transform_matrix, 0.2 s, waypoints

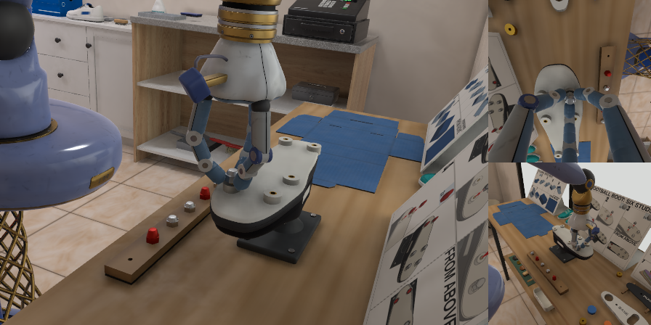R 522 -87 150, -1 0 -100, -82 58 1, 15, tips 0 -15 146, 14 8 147, -13 8 146. Base. Camera 703 -518 356, -34 86 -38, 91 40 8
matrix: -0.577 -0.817 -0.011 0.522 -0.817 0.577 0.004 -0.087 0.003 0.011 -1.000 0.150; gripper: 0.015; thumb: 0.000 -0.015 0.146; index: 0.014 0.008 0.147; middle: -0.013 0.008 0.146
base: 0.000 0.000 0.000

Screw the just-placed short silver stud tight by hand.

matrix: -0.578 -0.816 -0.011 0.522 -0.816 0.578 0.004 -0.086 0.003 0.011 -1.000 0.150; gripper: 0.000; thumb: 0.000 -0.010 0.144; index: 0.007 0.004 0.143; middle: -0.006 0.004 0.143
